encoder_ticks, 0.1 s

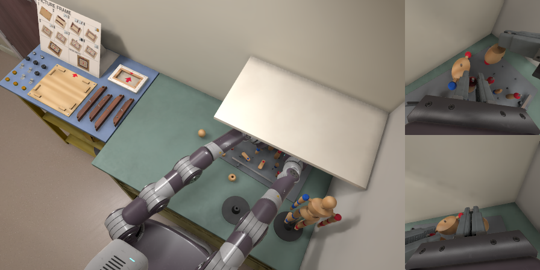R joints 12 12 66 38 -80 -9 -104, 712 -290 145, 91 -4 -40, -4 -100 1, 7. L joints -24 73 -10 36 -147 -40 -45, 701 -179 104, 48 -59 -65, -78 -63 0, 20. Torso joints 563. Base. Camera 57 -154 1284, 39 21 -90, 49 -87 0
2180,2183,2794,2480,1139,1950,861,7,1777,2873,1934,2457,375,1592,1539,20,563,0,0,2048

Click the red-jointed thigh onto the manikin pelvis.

2180,2183,2815,2460,1146,1950,854,0,1777,2881,1920,2428,354,1563,1567,0,568,0,0,2048
